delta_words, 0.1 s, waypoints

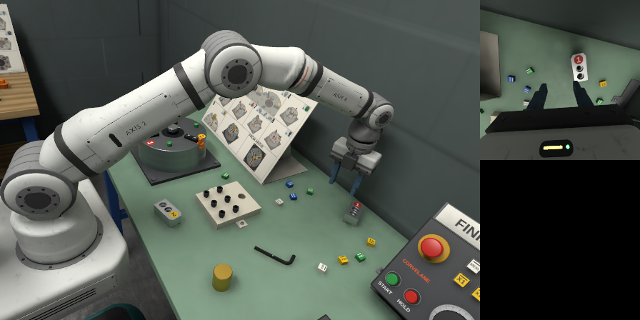R 345 517 664, 0 100 0, 77 0 -64, 51. Base. Camera 1474, 7 58 81, 99 -12 0

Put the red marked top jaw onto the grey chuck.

R right 43 down 11 near 16 ccw 6 tipright 1 B500500500
